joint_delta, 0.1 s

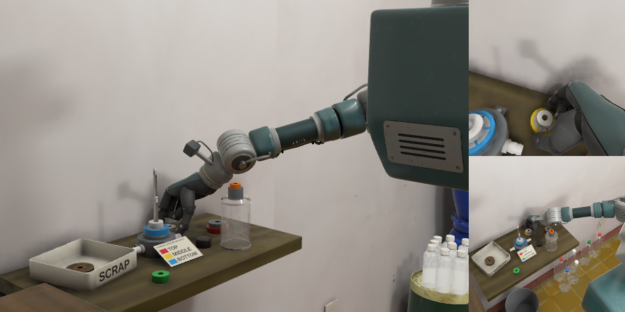R joints 70 30 -93 82 -138 40 -98, 651 12 16, 2 40 -92, 100 -2 2, 28, tips 15 16 124, 15 76 125, 6 44 74, -10 41 66, -21 39 60. Torso joints 730. Base. Camera -334 798 412, 70 -69 -19, -70 -71 0

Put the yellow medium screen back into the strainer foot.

R499500500500498500501483t502523495i503478495m500500497r500500497l500500498 B500500500
